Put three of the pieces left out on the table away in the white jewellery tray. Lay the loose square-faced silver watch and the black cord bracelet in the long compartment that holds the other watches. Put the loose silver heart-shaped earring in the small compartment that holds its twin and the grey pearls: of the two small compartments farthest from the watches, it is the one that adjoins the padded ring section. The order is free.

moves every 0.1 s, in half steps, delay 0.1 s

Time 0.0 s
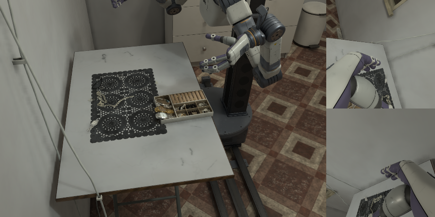C541 R453644610508511401401513494096t515488623i521606624m504606625r487607622l472604602e513694706 L533634473406515531523462589096t515512623i521394624m504394625r487393622l472396602e606690516

hold
R500496500 L500496500
R500484500e500484500 L500484500e500484500
R500468500e502466501 L500468500e499466502
R500454500e500454500 L500454500e500454500
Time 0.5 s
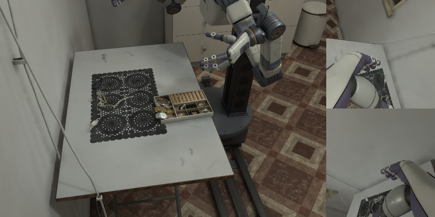C541 R453642610508511401401513494096t515488623i521606624m504606625r487607622l472604602e512693706 L533632472406515531523461589096t515512623i521394624m504394625r487393622l472396602e606689515

R500446500e494452500 L500446500e500450494
R500448500e494454500 L500448500e500452494
R500454500e498456499 L500454500e502456496
R500460500e502460501 L500460500e499460502
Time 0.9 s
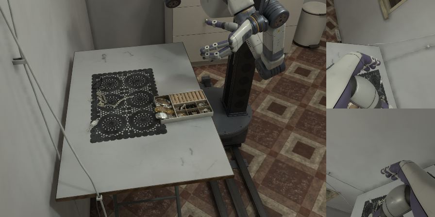C541 R453632610508511401401513494096t515488623i521606624m504606625r487607622l472604602e511683706 L533622473406515531523462589096t515512623i521394624m504394625r487393622l472396602e606678514

R500458500e500458500 L500460500e499460502
R500458500e500458500 L500458500e500458500
R500460500e502460501 L500460500e501460503
R500472500e510464502 L500470500e500466511
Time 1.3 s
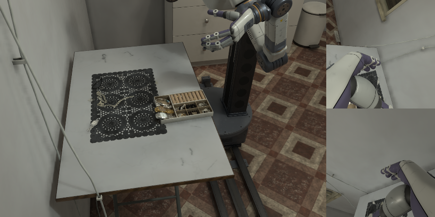C541 R453622610508511401401513494096t515488623i521606624m504606625r487607622l472604602e511674706 L533612473406515531523462589096t515512623i521394624m504394625r487393622l472396602e606669514

R500486500e510478502 Le500482511
hold
hold
hold
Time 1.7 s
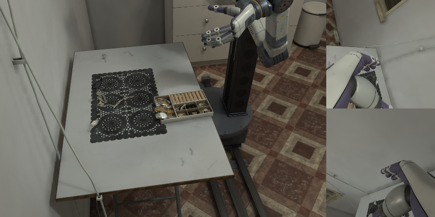C541 R453619610508511401401514494096t515488623i521606624m504606625r487607622l472604602e513669706 L533609473406515531523462589096t515512623i521394624m504394625r487393622l472396602e606665516

L500498500
hold
B500508500
B500523500
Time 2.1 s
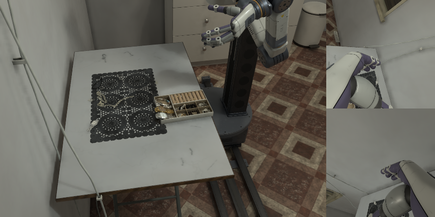C541 R453619610508511401401513494096t515488623i521606624m504606625r487607622l472604602e513669706 L533609473406515531523462589096t515512623i521394624m504394625r487393622l472396602e606665516

B499538500
B499546500
B499547500
B499538500
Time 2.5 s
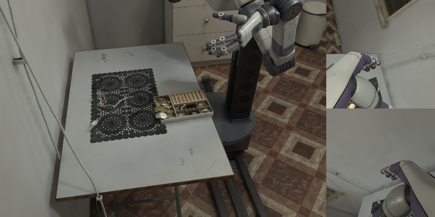C541 R456619593508511401401513494096t515488623i521606624m504606625r487607622l472604602e515669692 L536609455406515530523461589096t515512623i521394624m504394625r487393622l472396602e608665502

B500522500
hold
hold
hold
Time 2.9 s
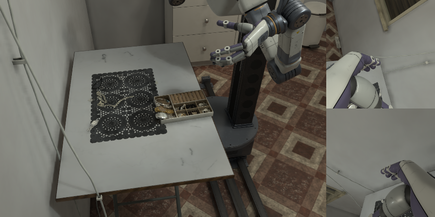C541 R457619584508512401401513494096t515488623i521606624m504606625r487607622l472604602e516669681 L537609446406515531523461589096t515512623i521394624m504394625r487393622l472396602e610665491

hold
hold
hold
hold
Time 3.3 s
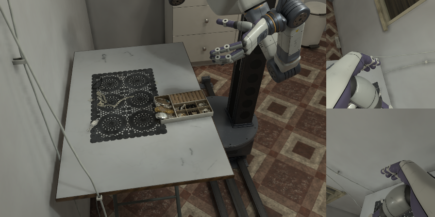C541 R457619585508511401401513494096t515488623i521606624m504606625r487607622l472604602e516669681 L537609448406515531523461589096t515512623i521394624m504394625r487393622l472396602e610665491

hold
hold
hold
hold
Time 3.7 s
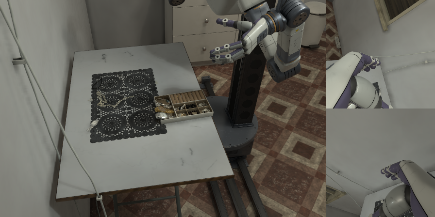C541 R457619586508511401401513494096t515488623i521606624m504606625r487607622l472604602e516669681 L537609448406515531523462589096t515512623i521394624m504394625r487393622l472396602e610665491

Li498500500m500512501r500507501l500501500
Li496500500m500543488r500533498l502518507
Li495500500m501559464r502562474l505549500
Lm502545454r502556453l507563475
